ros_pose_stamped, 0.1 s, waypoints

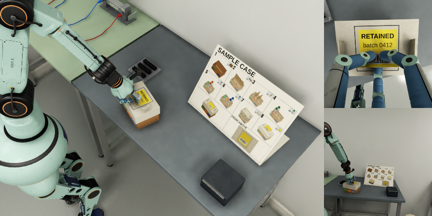R 373 -150 118, 41 -6 -91, -59 -78 -21, 11, tips 0 -15 146, 12 5 145, -11 7 145. Base. Camera -41 -926 1217, 35 48 -80, 80 -60 -1
pose: {position: {x: 0.3729, y: -0.1503, z: 0.1179}, orientation: {x: -0.920, y: 0.328, z: -0.209, w: 0.042}}
gripper: {position: 0.0110}
thumb: {thumb_x: 0.0000, thumb_y: -0.0146, thumb_z: 0.1457}
index: {index_x: 0.0117, index_y: 0.0053, index_z: 0.1453}
middle: {middle_x: -0.0113, middle_y: 0.0067, middle_z: 0.1452}
base: {forward: 0.0000, left: 0.0000, turn_left: 0.000}

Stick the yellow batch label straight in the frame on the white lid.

pose: {position: {x: 0.3765, y: -0.1505, z: 0.1199}, orientation: {x: -0.921, y: 0.325, z: -0.209, w: 0.042}}
gripper: {position: 0.0218}
thumb: {thumb_x: 0.0000, thumb_y: -0.0172, thumb_z: 0.1464}
index: {index_x: 0.0145, index_y: 0.0074, index_z: 0.1462}
middle: {middle_x: -0.0199, middle_y: 0.0116, middle_z: 0.1465}
base: {forward: -0.0005, left: 0.0002, turn_left: 0.000}
